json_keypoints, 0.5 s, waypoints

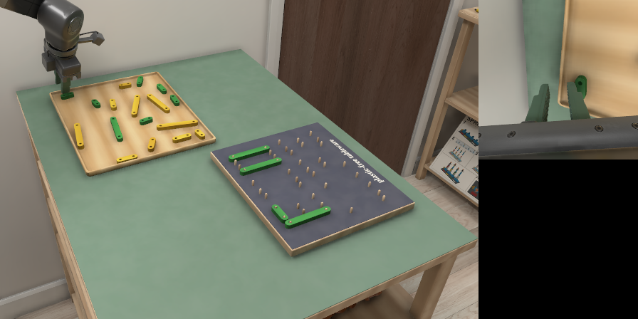R 705 157 34, 19 35 -91, -44 -80 -40, 24. Base. Camera -186 -702 654, 75 30 -59, 39 -92 3
{"arm": {"points": [681.7, 114.1, 143.4, 714.6, 174.2, 42.5, 695.3, 139.1, 24.8]}, "base": [0.0, 0.0, 0.000]}

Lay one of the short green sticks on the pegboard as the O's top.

{"arm": {"points": [693.1, 136.1, 164.7, 704.8, 157.3, 45.1, 683.4, 119.0, 44.3]}}
